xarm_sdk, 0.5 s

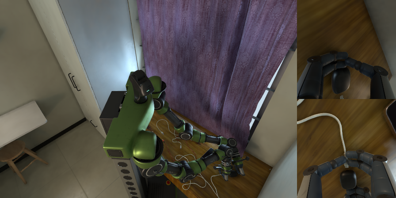R 563 9 12, -1 6 -100, -15 99 6, 0, tips 0 -9 129, 12 7 130, -12 9 131. L 697 17 18, 30 -39 -87, 7 -90 43, 0, tips 0 5 127, 12 -5 131, -12 -5 131. Base. Camera 192 -611 1279, -15 76 -64, 99 11 -9
right.set_servo_cartesian([563.3, 8.8, 12.5, 176.3, -0.3, -171.5])
right.set_gripper_position(0)
right.move_thumb(0.0, -9.3, 129.1)
right.move_index(11.5, 6.8, 130.0)
right.move_middle(-11.5, 8.8, 131.2)
left.set_servo_cartesian([697.4, 16.6, 17.8, 153.7, -13.9, 11.1])
left.set_gripper_position(0)
left.move_thumb(0.0, 5.4, 127.1)
left.move_index(11.5, -5.3, 130.9)
left.move_middle(-11.5, -5.3, 130.9)
base.move(0.0, 0.0, 0.0)

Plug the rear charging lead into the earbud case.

right.set_servo_cartesian([566.3, 9.7, 7.1, 176.6, 0.1, -171.5])
right.move_thumb(0.0, 2.7, 120.9)
right.move_index(11.5, 1.8, 127.7)
right.move_middle(-11.5, -2.2, 124.2)
left.set_servo_cartesian([690.3, 15.7, 13.3, 153.4, -14.0, 11.2])
left.move_thumb(0.0, -1.8, 122.1)
left.move_index(11.5, 1.7, 126.5)
left.move_middle(-11.5, 1.7, 126.6)
base.move(0.1, -0.1, 0.0)
